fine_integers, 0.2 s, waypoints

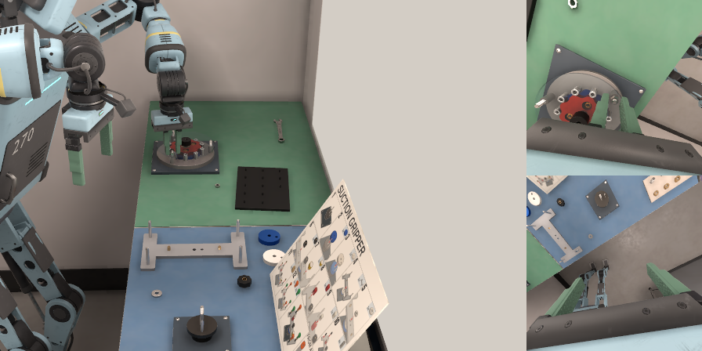R 435 -345 392, 0 0 -100, 0 -100 0, 110. L 342 332 66, 0 -1 -100, -85 -53 0, 20. Base. Camera 986 -1413 1047, -18 85 -50, 97 23 4
43510,-34506,39196,-31408,11,-27,11000,34239,33195,6619,27446,-15204,57,2031,0,0,0

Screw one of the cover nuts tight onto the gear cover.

43558,-34493,38988,-31413,6,10,11000,34221,33198,6400,30368,-7918,-10,2030,4,-4,-1
